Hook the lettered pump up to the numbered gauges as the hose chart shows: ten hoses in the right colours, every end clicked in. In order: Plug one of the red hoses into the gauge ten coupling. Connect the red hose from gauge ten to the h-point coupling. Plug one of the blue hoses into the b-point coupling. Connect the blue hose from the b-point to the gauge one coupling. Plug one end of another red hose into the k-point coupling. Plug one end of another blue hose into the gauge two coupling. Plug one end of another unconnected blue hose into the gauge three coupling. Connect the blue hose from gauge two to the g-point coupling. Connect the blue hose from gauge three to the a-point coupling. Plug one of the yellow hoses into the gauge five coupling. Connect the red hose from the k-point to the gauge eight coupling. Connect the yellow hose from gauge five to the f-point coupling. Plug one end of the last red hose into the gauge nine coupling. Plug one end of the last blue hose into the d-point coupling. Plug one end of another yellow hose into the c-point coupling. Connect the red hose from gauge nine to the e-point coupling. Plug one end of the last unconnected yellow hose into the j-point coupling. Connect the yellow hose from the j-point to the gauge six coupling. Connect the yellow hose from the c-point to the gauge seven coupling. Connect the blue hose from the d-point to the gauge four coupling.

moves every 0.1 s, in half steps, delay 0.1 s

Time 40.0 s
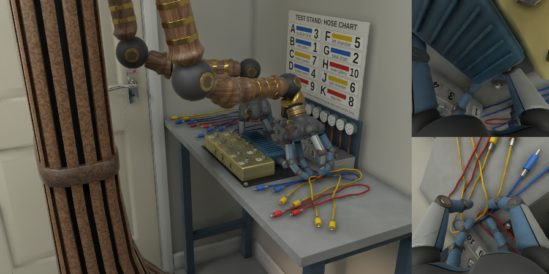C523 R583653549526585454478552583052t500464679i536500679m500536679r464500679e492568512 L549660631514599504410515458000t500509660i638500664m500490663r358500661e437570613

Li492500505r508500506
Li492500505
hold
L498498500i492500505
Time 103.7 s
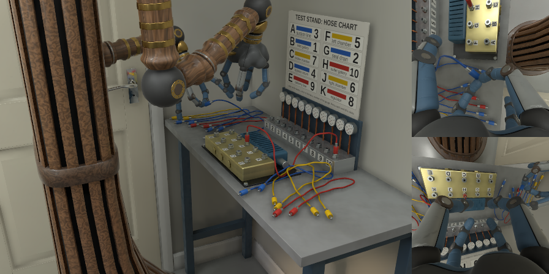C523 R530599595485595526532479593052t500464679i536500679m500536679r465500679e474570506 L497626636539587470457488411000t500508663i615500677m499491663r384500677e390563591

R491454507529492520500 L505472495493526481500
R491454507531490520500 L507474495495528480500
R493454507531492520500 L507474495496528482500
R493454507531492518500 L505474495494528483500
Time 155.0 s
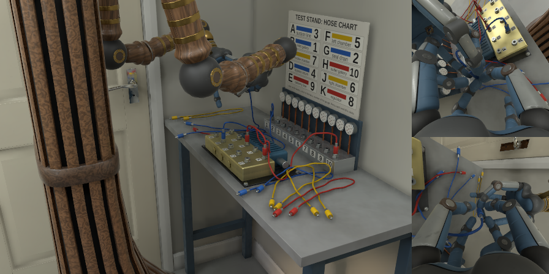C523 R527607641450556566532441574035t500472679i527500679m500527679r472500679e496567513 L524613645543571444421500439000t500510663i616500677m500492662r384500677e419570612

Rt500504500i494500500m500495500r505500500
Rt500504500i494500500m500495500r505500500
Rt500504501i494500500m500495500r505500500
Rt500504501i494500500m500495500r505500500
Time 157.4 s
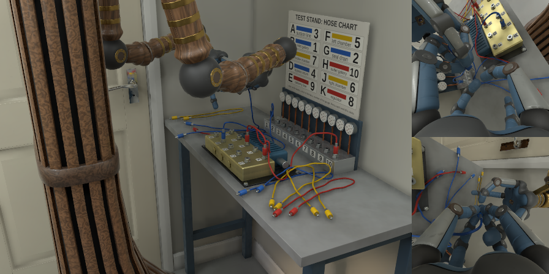C523 R528607641450556566532441574009t500485678i513500679m500513678r485500678e496567513 L520615651543570444421500439007t500514663i618500676m501488662r382500676e420570613

L465466541i516500489r484500489
L474472530i513500490m500499501r487500490
L482482519i509500493r491500493
L491488507i506500495r495500495
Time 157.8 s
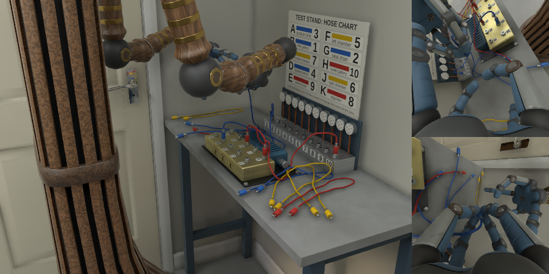C523 R527607641450556566532441574009t500485678i513500679m500513678r485500678e496567513 L512608661544570444421500439017t500519663i640500663m500481662r360500663e423570615

L496492503
L498496500r499500499
Lr495500496
Lr495500496
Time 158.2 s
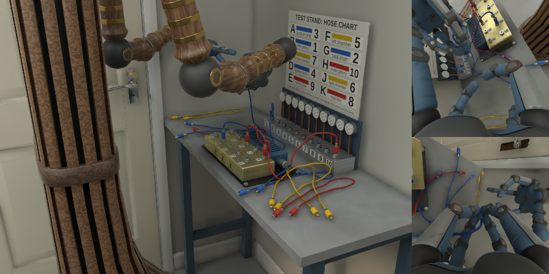C523 R527607641450556566532441574009t500485678i513500679m500513678r485500678e496567513 L511607662543571444421500439018t500519663i646500658m500481663r359500662e424570615

hold
R500498498498500500500 Lt500501500m500499500
R504498497496506501500
R506496497492514501500
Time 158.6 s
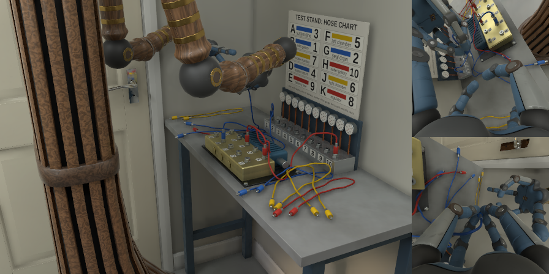C523 R527607641450556566532442575009t500485678i513500679m500513678r485500678e497567514 L511607663543571444421500439018t500519663i646500658m500481663r355500658e424570615

R508494499488522504500
R510494501486528504500
R512494500484530504500t500521486i467500476m500469477r532499478
R514494500484530502500t500524484i463500472m500465473r536499474
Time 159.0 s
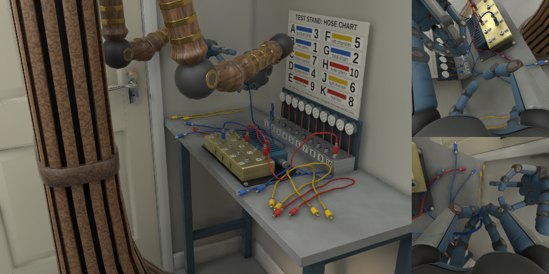C523 R530606641459561568545449573009t500485678i513500679m500513678r485500678e493568512 L511607663543571444421500439019t500520663i646500658m500480663r355500659e424570615

R514496500484530502500t500527481i460500468m500462469r539499470
R514494502484532504500t500528480i458500466m500460467r540499468
R512492502484532504500
R512494500484530502500
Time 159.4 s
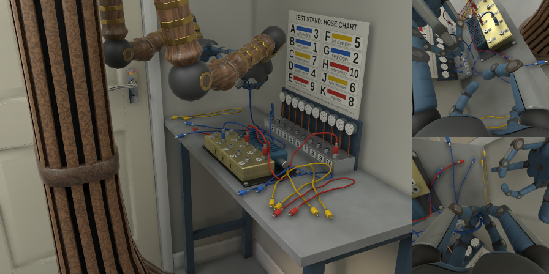C523 R534606642473568568563459566008t500486678i513500679m500513678r485500678e490568512 L511607663543571444421500439019t500520663i646500658m500480663r355500659e424570615

R514494500484530502500
R514496502484532502500 L497500496
R514496502482532502500 L489506491503494504500
R516498502482530504500 L478516487503484508500
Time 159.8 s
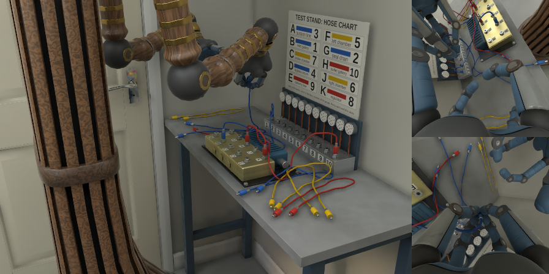C523 R538605643487576564579469553008t500486678i513500679m500513678r485500678e489568513 L511607662543571444421500439019t500520663i646500658m500480663r355500659e424570615

R518498502484530504500 L467526482503476510500
R518500502484530502500e528494514 L461532479504472512500
R520502501484530502500 L456534476504470514500
R524504501482532504500 L456534476504470516500
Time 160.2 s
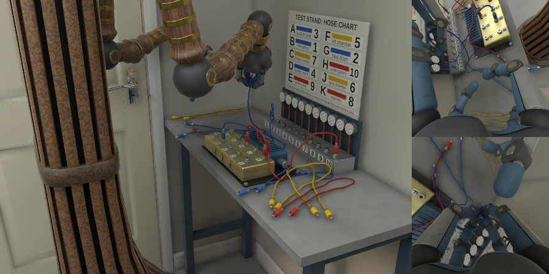C523 R542606644498584555590478537008t500486678i513500679m500513678r485500678e493567516 L505613660546575453432496427019t500520663i646500658m500480663r355500659e412570608

R523506503482532504500 L459536477506468515500e430482459
R525506503484530502500 L459536477506468513500
R527508502484530502500 L456536476504468514500
R527510502482530504500 L454536476504468516500
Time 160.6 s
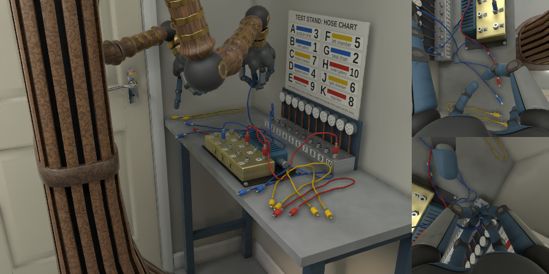C523 R548608644508590543597484516008t500486678i513500679m500513678r485500678e500565521 L496621656546582467452491412019t500520663i646500658m500480663r355500659e396566599

R529510502482530504500 L458536475506470515500
R531512502484530504500 L459536477506470515500
R531512502484530502500 L459536477506468513500e458476461
R531512502482530502500 L458536475506468513500e455474468
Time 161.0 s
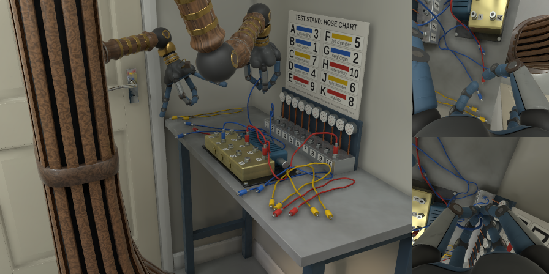C523 R555611645513595528599488494008t500486678i513500679m500513678r485500678e508560529 L486630652542589481476490403019t500520663i646500658m500480663r355500659e386561589

R531514502482530504500 L457536478506468515500e458474475
R531516504484530504500 L459536477504468516500e461476481
R533530506486530502500 L458536475504470516500e468478484
R533548504488524502500 L459536477506470515500e475482479
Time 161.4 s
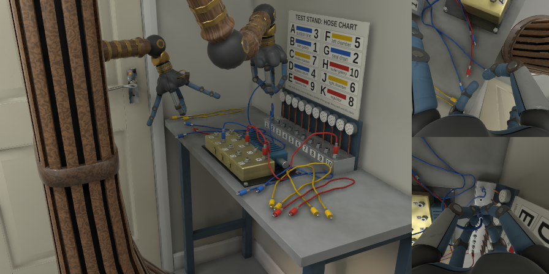C523 R563615645514598512596489473008t500486678i513500679m500513678r485500678e515554539 L476639648534594493502492400019t500520663i646500658m500480663r355500659e376555583

R525560503492514501500 L461536477506470515500e480484483
R514564500 L463532479504472514500e483488490
R506552499 L469526482503478510500e490492489
R500536498 L478518487503484508500e500496486
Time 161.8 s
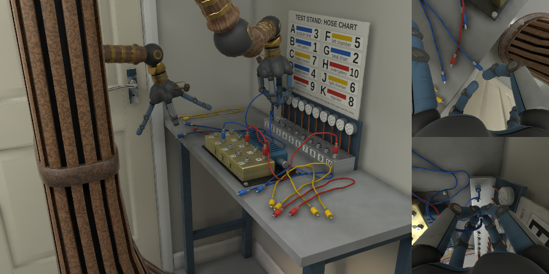C523 R568628646514599503591488461008t500486678i513500679m500513678r485500678e519548548 L467647644524597503526497403019t500520663i646500658m500480663r355500659e371551579

R499520496 L487512492503492506500
R499510496t500526482i461500470m500463471r538498471 L495510495
Rt500523485i465500474m500467475r534498475 L499506496500500500500
R498500498t500520487i469500478m500471479r530498479
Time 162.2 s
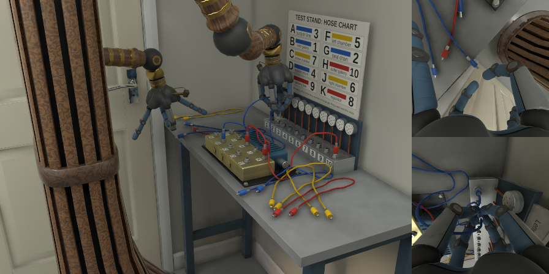C523 R569634646515599504592488462008t500486678i513500679m500513678r485500678e519548548 L464651642520598507533500406019t500520663i646500658m500480663r355500659e371551577

hold
hold
R499506496 L513516504499504504500
R499516496 L526532511499508508500
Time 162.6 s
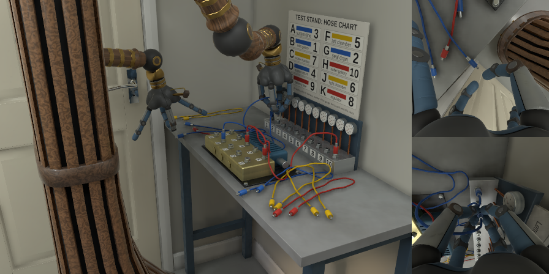C523 R569634646515599504592488462008t500485678i513500679m500513678r485500678e519548548 L464651643519598506533500405019t500520663i646500658m500480663r355500659e371551577

R500516498 L523536509499506506500
R502510500 L513532504
R500508498i468500477r530500479 L506528501
R497508494 L502522500500500500500
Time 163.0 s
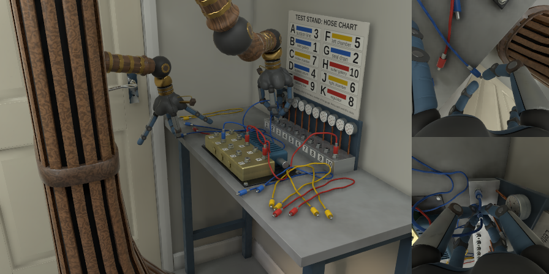C523 R569638647514599504592488462008t500485678i513500679m500513678r485500678e519548549 L469660645516599505529500404019t500520663i646500658m500480663r355500659e378556582

Rt500523484i464500473m500467475r534500475 L500512498
Rt500526482i461500469m500464471r537500471
Rt500528480i458500465m500460467r541500467
hold
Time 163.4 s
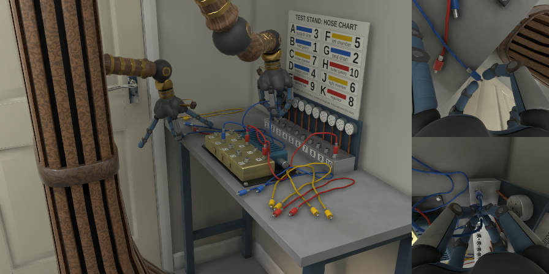C523 R569638646515599504592488462008t500486678i513500679m500513678r485501678e519548549 L469662645516599505529500404019t500520663i646500658m500480663r355500659e379557583

R499502496 Lt500497500m500503500
R499506496 Lt500495500m500505500
R499508496 Lt500495500m500505500
R499510496 Lt500495500m500506500
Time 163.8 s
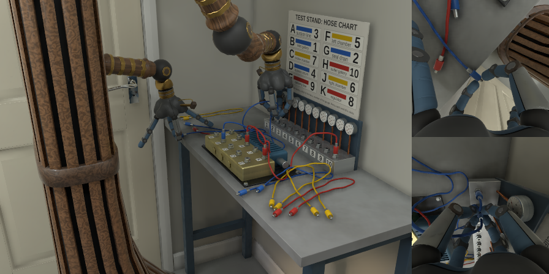C523 R569639647515599504592488462008t500486678i513500679m500513678r485501678e519548549 L469662645516599505529500404013t500516663i646500658m500483663r355500659e379557583

R499512496 Lt500495500m500506500
R499514496 Lt500495500m500506500
R499516494 Lt500497497m500505495r499500499
Lt500494493i496500503m500511489r503500502
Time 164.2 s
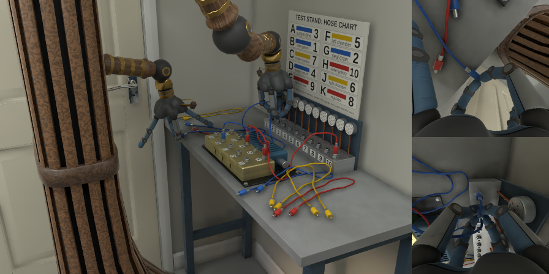C523 R569640647515599504592488462008t500486678i513500679m500513678r485501678e519547550 L469662645516599505529500404002t500511663i646500658m500489664r355500659e379557583

Lt500494493i491500507m500512489r508500506
Lt500493495i489500509m500510493r509500507
Li493500506r507500505
Li497500502r503500502
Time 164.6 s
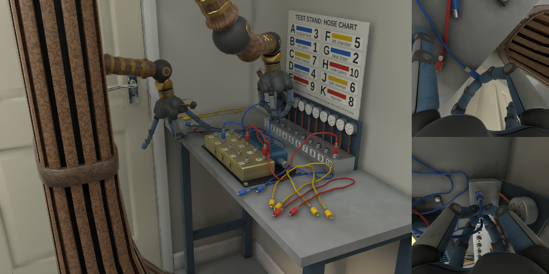C523 R569640647514599504592488462008t500486678i513500679m500513678r485501678e519547550 L469662645516599505529500404000t500510661i633500668m500491661r368500669e379557583

R499504496 L500494498i497500502
R499500496 L500488498t500493495i496500502m500511492r499500499
R499498496 L500484498i496500503
R499494496 L499486496
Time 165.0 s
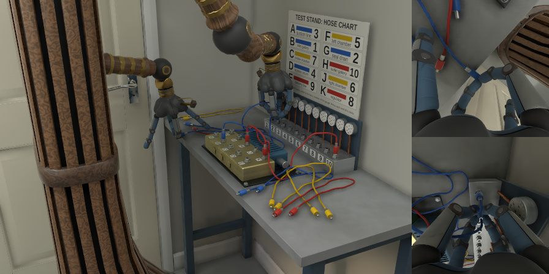C523 R569640647514599504592488462008t500486678i513500679m500513678r485501678e519547550 L469661645516599505529500404000t500510662i629500671m500491661r374500673e379557583

L497490496t500492494i496500502
R499494496 Li501500499
hold
hold
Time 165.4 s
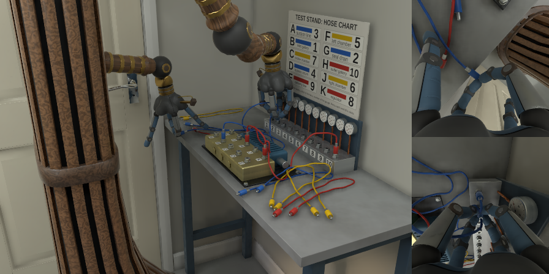C523 R569640646514599504592488462008t500486678i513500679m500513678r485501678e518548550 L469659645516599505529500404000t500510662i623500675m500491662r376500674e378556582

Rt500524483i463500470m500465472r536499472 L508474499
R499496496t500507492i485500486m500486487r515499487 L516446500500502500500
R499498496t500486499i513500497m500512498r489499498 L528434498499510496500t500491492m500514489
R499496496t500483500i523500500m500523501r479500501 L538436497497518490500t500489490m500517486
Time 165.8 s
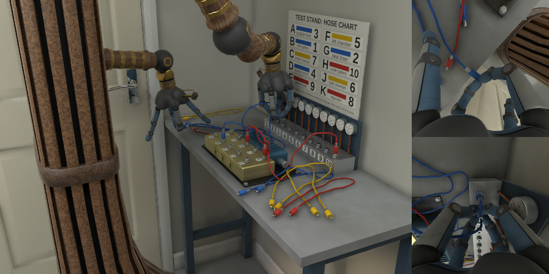C523 R569640646514599504592488462010t500484677i513499677m500513677r485500677e518548549 L472651645516599504528500404000t500510662i624500674m500490662r376500674e378556582

R500480498t500478503i525501503m500526503r476500503 L542448498496524486500t500487489m500519484
R504466501t500482503i524502504m501525504r484500503 L544462496496530482500t500485487m500522481
R506448503t500487502i519503503m503520503r495500501 L546470496494532483500m500522480e501508536
R504432501t500492501i514504501m504515502 L546472498494532483500t500484486m500524479r494500496
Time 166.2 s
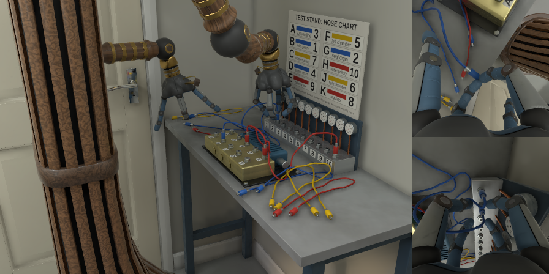C523 R567636645515599504592487462054t500461679i535497678m497535678r463500679e517549548 L481641644527596497508495400000t500509662i624500674m500491662r376500674e378557586

R497418496501498504500t500497501i509504501m505510502 L544472498494532483500t500483485i506500496m500524478
R488410489502496502500t500504500i505504501e507508479 L542472496494532483500m500525477
R476412473506486499500t500507500i500502501m504502501e494524458 L544470494496532482500
R464420458510476499500t500507499i492499500m499492499 L542470494496532482500t500482483i504500497m500526475
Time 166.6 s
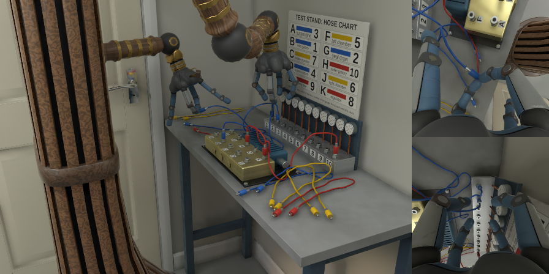C523 R566618645516598507593488465069t500459679i546502679m502547680r464500679e518551543 L492635643537592484481491402000t500509662i625500673m500490662r375500674e380560594

R459434449514472498500i490498499m498490499 L542468496494530483500
R461444449514470498500m498491499 L542470496494530483500
R463452450514470498500 L544472496494532483500
R465454452516470496500i498500500 L544472498494532483500
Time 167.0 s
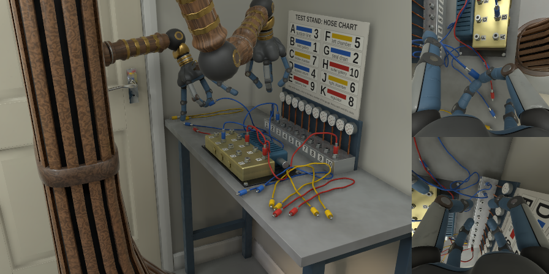C523 R557604635515597522598489484054t500464679i537500679m500537679r464500679e509561528 L502628642543585471457491410000t500509662i623500675m500490662r375500674e386563600

R468460456516468496500 L544470498494532483500
R471464462516468498500 L544472496496532482500
R477468467516468498500 L546472496496530482500
R480472470516470496500 L544470496494530483500
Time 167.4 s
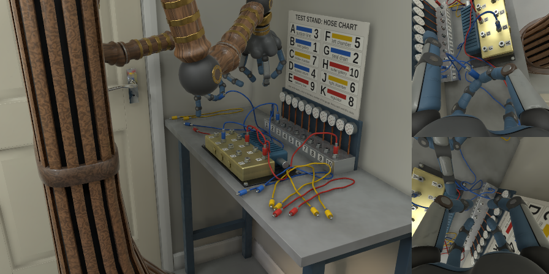C523 R551596627510592537599486507053t500464679i536500679m500536679r464500679e496567517 L512622641545578456435495424000t500509662i623500675m500490662r375500674e397567607

R484478474516470496500 L541468492494528485500
R487482478518468496500 L539468489496524488500
R489484481518468496500 L532468484499514494500
R488488485516470498500 L523470479500504498500
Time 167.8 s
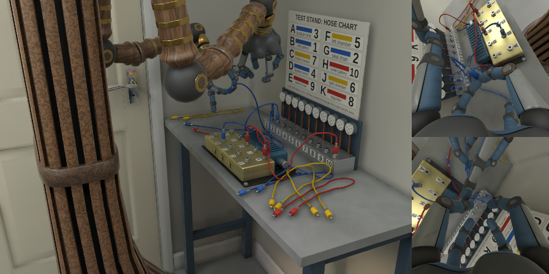C523 R548591622503586550594480528049t500468677i536500679m500536679r464500679e487569511 L521615640543571444421500439000t500509662i620502677m500490662r375500674e410569611

R486492488516470498500t500494503 L514480482
R485494490518468498500t500491504
R487494490518468498500t500489505
R487494490516468498500t500488505
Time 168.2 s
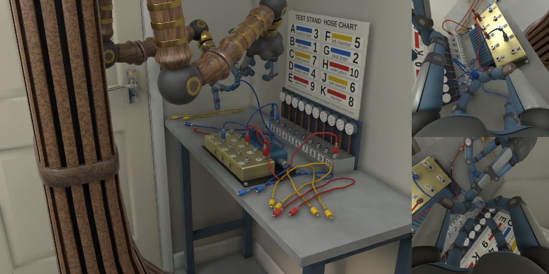C523 R546588620492579560584472547046t500471676i536500679m500536679r464500679e483570508 L523612637543571444420501440000t500509662i617506678m500490662r375500674e412570612

R487494490516468498500t500487505
R489494491518470498500t500489503 L502498498
R490492489518470498500t500493502 L499498496500498502500
R494490489518470496500t500502499 L497498496500498502500t500485486i506500496m500522481r497500498
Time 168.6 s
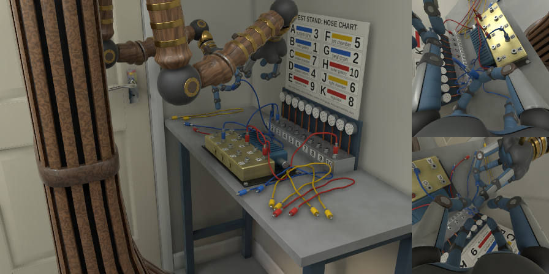C523 R544587619479572567570463561059t500458681i536500679m500536679r464500679e483570507 L524611637543570444420500440000t500509662i622500675m500490662r375500674e412570612

R494490489518468496500t500506498 Lt500489490i504500498m500517487r499500499
R494492489516468498500t500507498 Lt500492493m500512491
R494492489516470498500 Li505500497r497500498
R495492491516470496500 Lr494500496
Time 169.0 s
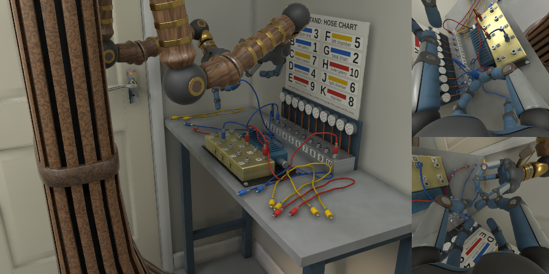C523 R542585617465564569553453571054t500463679i536500679m500536679r464500679e487569507 L524611637543571444421500439000t500509662i625500674m500491663r379500676e412570612

R495492491516470496500
R495492493514474498500
R492500497510480499500 Li501500499r493500496
R488506504506486499500
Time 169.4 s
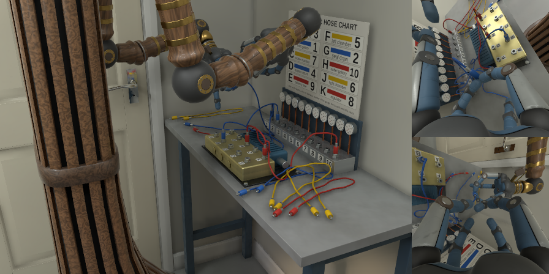C523 R541583615452557567536443574053t500464679i536500679m500536679r464500679e492568508 L524611637543571444421500439000t500509662i628500672m500491663r378500675e412570612

R491506505504494499500
R494506503
R494504501500500500500
hold
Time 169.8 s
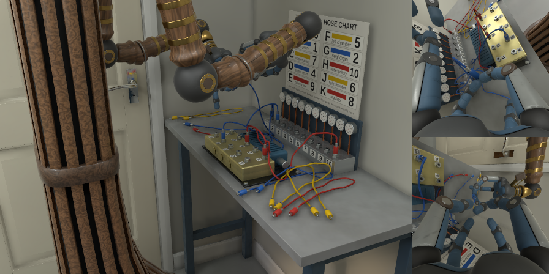C523 R539585616450556566532441574053t500464679i536500679m500536679r464500679e493568508 L524611637543571444421500439000t500509662i624500674m500491663r373500672e412570612

R498502500
R498502500
R496502501
R496502501
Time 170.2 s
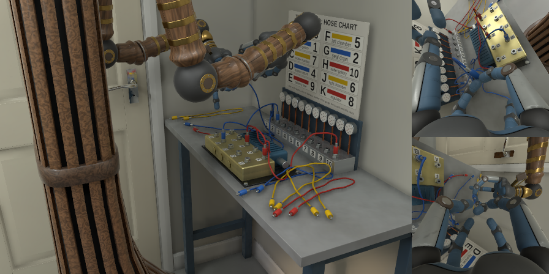C523 R539585617450556566532441574053t500464679i536500679m500536679r464500679e493568508 L524612637543571444421500439000t500509662i623500675m500491663r372500672e412570612

R496502501
R496502501
R496502501
R496502501
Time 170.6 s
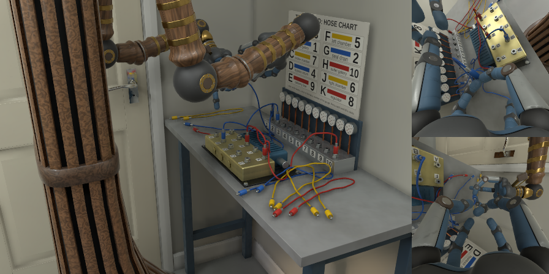C523 R538586618450556566532441574053t500464679i536500679m500536679r464500679e493568508 L524611637543571444421500439000t500509662i623500675m500491663r372500672e412570612

R496502501
R496502501
R494506503
R491512507
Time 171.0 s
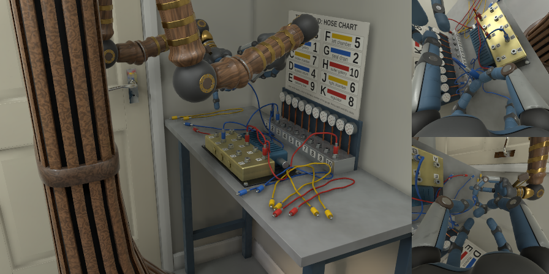C523 R538587618450556566532441574053t500464679i536500679m500536679r464500679e493568508 L524611637543571444421500439000t500509662i623500675m500491663r372500672e412570612

R482524519
R475536528
R473536528
R479528521
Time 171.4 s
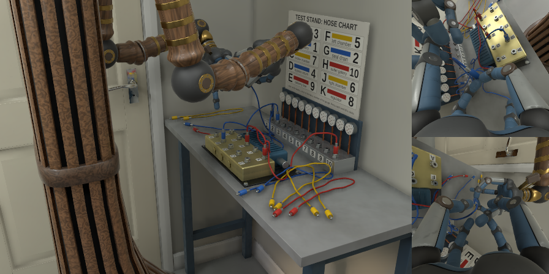C523 R534594623449556566532442574053t500464679i536500679m500536679r464500679e492568509 L524611637543571444421500439000t500509662i623500675m500491663r372500672e412570612

R487518512
R492508503
hold
R498498498
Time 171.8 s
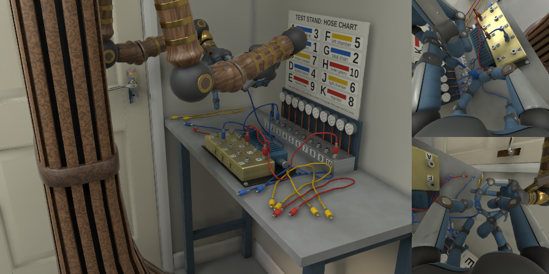C523 R532597626450556566532442574053t500464679i536500679m500536679r464500679e491568509 L524612637543571444421500439000t500509662i623500675m500491663r372500672e412570612

hold
Rr501500500
R496502501t500504500i497500500m500497500r503500500
R489514510t500506500i495500500m500495500r505500500
R482526519t500506500i495500500r505500500
